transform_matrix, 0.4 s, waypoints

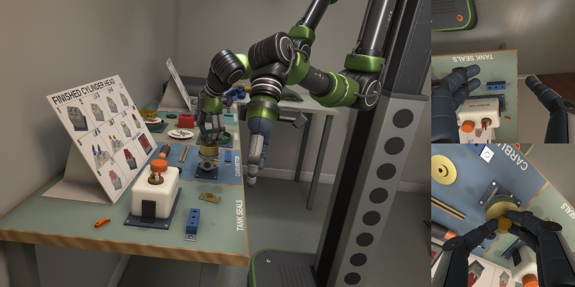R 482 169 118, -6 7 -100, -68 73 9, 11, tips 0 -14 143, 12 14 146, -12 13 145. L 371 502 177, 0 0 -100, 17 99 0, 68, tips 0 43 145, 12 -42 147, -12 -42 147. Base. Camera 442 1057 426, 2 -94 -34, -99 -5 9
right matrix: -0.734 -0.677 -0.055 0.482 -0.679 0.731 0.067 0.169 -0.005 0.086 -0.996 0.118; gripper: 0.011; thumb: 0.000 -0.014 0.143; index: 0.012 0.014 0.146; middle: -0.012 0.013 0.145
left matrix: -0.985 0.172 0.000 0.371 0.172 0.985 0.005 0.502 0.001 0.004 -1.000 0.177; gripper: 0.068; thumb: 0.000 0.043 0.145; index: 0.012 -0.042 0.147; middle: -0.012 -0.042 0.147
base: 0.000 0.000 0.000

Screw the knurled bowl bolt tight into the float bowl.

right matrix: -0.935 0.355 0.027 0.480 0.356 0.932 0.067 0.171 -0.001 0.072 -0.997 0.120; gripper: 0.000; thumb: 0.000 0.005 0.134; index: 0.012 -0.002 0.139; middle: -0.012 -0.001 0.139
left matrix: -0.985 0.172 0.000 0.371 0.172 0.985 0.004 0.502 0.001 0.004 -1.000 0.176; gripper: 0.069; index: 0.012 -0.043 0.147; middle: -0.012 -0.043 0.147
base: 0.000 0.000 0.001
